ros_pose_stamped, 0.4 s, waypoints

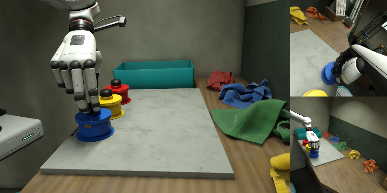R 532 65 902, 2 0 -100, 41 -91 0, 30, tips 18 39 176, 35 89 178, 9 92 178, -14 61 79, -31 59 72. Base. Camera 898 -397 1095, -40 87 -30, 92 40 -5
pose: {position: {x: 0.5320, y: 0.0653, z: 0.9017}, orientation: {x: -0.977, y: -0.212, z: -0.008, w: 0.000}}
gripper: {position: 0.0300}
thumb: {thumb_x: 0.0178, thumb_y: 0.0391, thumb_z: 0.1761}
index: {index_x: 0.0346, index_y: 0.0887, index_z: 0.1781}
middle: {middle_x: 0.0094, middle_y: 0.0921, middle_z: 0.1779}
ring: {ring_x: -0.0141, ring_y: 0.0610, ring_z: 0.0792}
little: {little_x: -0.0309, little_y: 0.0593, little_z: 0.0723}
base: {forward: 0.0000, left: 0.0000, turn_left: 0.000}

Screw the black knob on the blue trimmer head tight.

pose: {position: {x: 0.5308, y: 0.0653, z: 0.9018}, orientation: {x: -0.992, y: -0.124, z: 0.000, w: -0.002}}
gripper: {position: 0.0151}
thumb: {thumb_x: 0.0280, thumb_y: 0.0651, thumb_z: 0.1686}
index: {index_x: 0.0317, index_y: 0.0753, index_z: 0.1737}
middle: {middle_x: 0.0080, middle_y: 0.0770, middle_z: 0.1716}
ring: {ring_x: -0.0143, ring_y: 0.0618, ring_z: 0.0787}
little: {little_x: -0.0303, little_y: 0.0592, little_z: 0.0724}
